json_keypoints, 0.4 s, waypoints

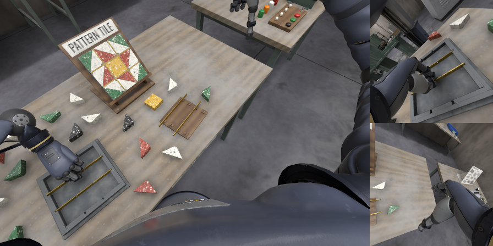R 556 -293 324, 0 0 -100, 100 0 0, 96, tips 15 -12 123, 21 106 124, 4 106 125, -13 107 122, -28 104 102. L 321 308 30, -6 -6 -100, 87 49 -8, 0, tips 15 -39 125, 24 -53 126, 7 -53 126, -10 -42 57, -22 -41 52. Base. Camera 113 -16 610, 47 -12 -88, -24 -97 0
{"right": {"points": [555.9, -293.1, 444.4, 497.9, -293.2, 324.4, 613.9, -293.1, 324.4], "thumb": [14.9, -12.0, 123.1], "index": [21.1, 105.6, 124.2], "middle": [3.9, 106.3, 125.3], "ring": [-12.5, 106.7, 121.6], "little": [-28.2, 104.3, 102.2]}, "left": {"points": [328.1, 315.3, 149.6, 329.5, 312.7, 29.2, 312.2, 302.9, 30.9], "thumb": [14.7, -39.0, 124.6], "index": [24.0, -52.6, 126.1], "middle": [6.7, -53.3, 126.2], "ring": [-9.7, -41.9, 57.4], "little": [-21.7, -40.9, 52.3]}, "base": [0.0, 0.0, 0.000]}

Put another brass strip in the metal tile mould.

{"left": {"points": [328.0, 314.3, 145.2, 329.5, 311.8, 24.8, 312.2, 302.0, 26.5], "thumb": [15.8, -47.7, 122.5], "index": [22.8, -48.0, 124.5], "middle": [6.2, -49.0, 124.3], "ring": [-9.8, -42.0, 57.2], "little": [-21.4, -40.9, 52.3]}}
